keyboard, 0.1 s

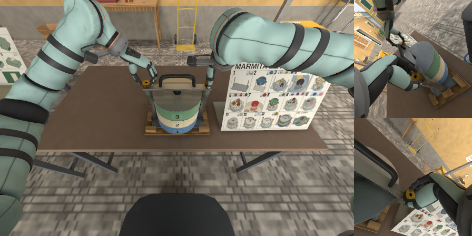R 115 273 345, 1 100 -2, 18 1 98, 24, tips 13 21 105, 18 58 105, 4 57 105. L -112 271 345, 0 100 -1, -100 0 -5, 23, tips 12 -22 104, 18 -58 106, 3 -57 105. Base. Head 0 43. Camera 506, 0 82 57, 100 0 0

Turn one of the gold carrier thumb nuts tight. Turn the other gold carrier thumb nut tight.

R> e8 x15 L> e10 x15 thumb 0 2 0 index 0 -1 1
